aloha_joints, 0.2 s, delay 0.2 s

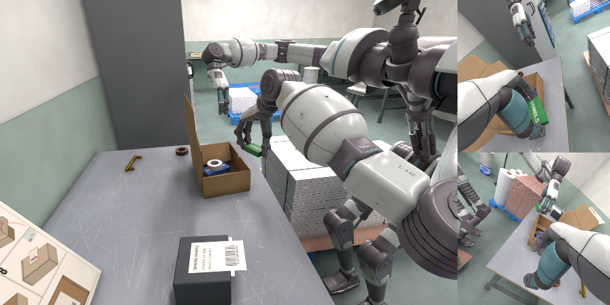R joints 65 92 -32 107 125 -76 -68, 544 -488 179, 0 -1 -100, 17 99 -1, 61, tips 21 17 153, 30 99 154, 6 99 154. L joints 99 29 -67 122 70 -74 14, 559 -114 145, 0 0 -100, -30 95 0, 64, tips 22 -10 153, 30 -94 155, 6 -95 154. Torso joints 375. Base. Camera 892 564 496, -30 -84 -44, -94 34 -2
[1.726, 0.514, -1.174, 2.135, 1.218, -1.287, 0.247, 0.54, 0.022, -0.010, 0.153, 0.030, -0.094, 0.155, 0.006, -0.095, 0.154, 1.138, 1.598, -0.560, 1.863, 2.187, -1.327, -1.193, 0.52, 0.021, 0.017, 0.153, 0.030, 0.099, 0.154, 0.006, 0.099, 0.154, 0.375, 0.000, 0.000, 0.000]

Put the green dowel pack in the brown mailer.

[1.763, 0.331, -1.201, 1.873, 1.285, -1.248, 0.038, 0.42, 0.022, -0.026, 0.153, 0.030, -0.084, 0.153, 0.006, -0.090, 0.153, 1.138, 1.600, -0.561, 1.865, 2.190, -1.324, -1.194, 0.51, 0.022, 0.017, 0.153, 0.030, 0.099, 0.154, 0.006, 0.098, 0.154, 0.375, 0.000, 0.000, 0.000]
